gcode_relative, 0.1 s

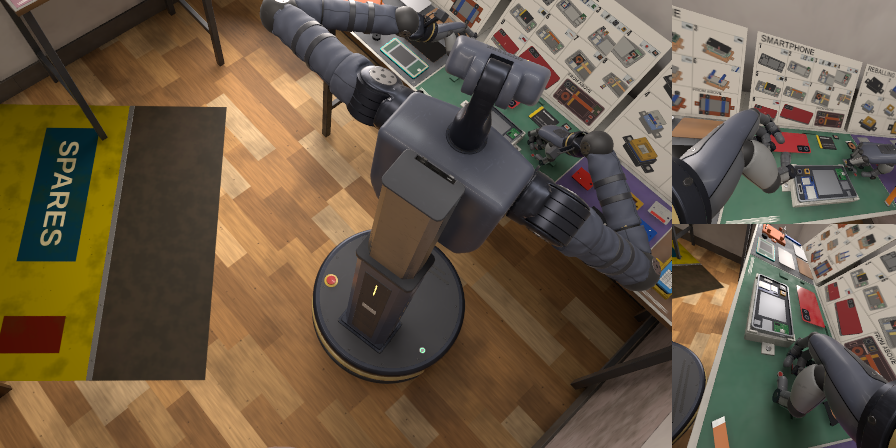R 411 -115 811, -11 8 -99, 55 84 0, 6, tips 18 32 106, 18 63 108, 6 43 74, -10 40 66, -21 39 60. L 450 167 963, 2 -78 -62, -100 -2 -1, 6, tips 18 -32 106, 18 -63 108, 7 -43 74, -10 -40 66, -22 -39 60. Base. Camera -596 -141 2164, 33 22 -92, 62 -79 4

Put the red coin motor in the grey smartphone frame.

T1 G91 G1 X0.2 Y0.3 Z-3.9 A0.0 B0.0 C0.0 S6.7
T2 G91 G1 X0.0 Y0.0 Z0.0 A0.0 B0.0 C0.0 S6.5
